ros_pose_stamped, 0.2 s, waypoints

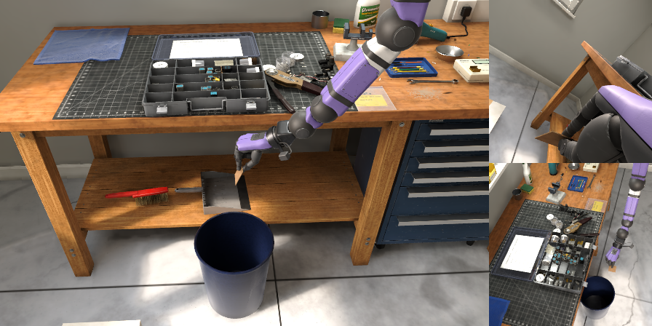R 343 -48 804, 28 -4 -96, 92 -27 28, 0, tips 15 41 122, 18 52 120, 7 32 70, -8 29 64, -17 31 56. Camera 376 884 1594, -4 -77 -64, -100 5 0
pose: {position: {x: 0.3435, y: -0.0480, z: 0.8043}, orientation: {x: 0.790, y: 0.597, z: 0.099, w: 0.100}}
gripper: {position: 0.0000}
thumb: {thumb_x: 0.0154, thumb_y: 0.0413, thumb_z: 0.1220}
index: {index_x: 0.0185, index_y: 0.0523, index_z: 0.1202}
middle: {middle_x: 0.0069, middle_y: 0.0325, middle_z: 0.0699}
ring: {ring_x: -0.0076, ring_y: 0.0285, ring_z: 0.0641}
little: {little_x: -0.0169, little_y: 0.0310, little_z: 0.0564}

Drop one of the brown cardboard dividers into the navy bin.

pose: {position: {x: 0.3436, y: -0.0480, z: 0.7871}, orientation: {x: 0.790, y: 0.596, z: 0.102, w: 0.102}}
thumb: {thumb_x: 0.0185, thumb_y: 0.0551, thumb_z: 0.1166}
index: {index_x: 0.0193, index_y: 0.0432, index_z: 0.1170}
middle: {middle_x: 0.0069, middle_y: 0.0325, middle_z: 0.0700}
ring: {ring_x: -0.0078, ring_y: 0.0286, ring_z: 0.0631}
little: {little_x: -0.0167, little_y: 0.0312, little_z: 0.0577}
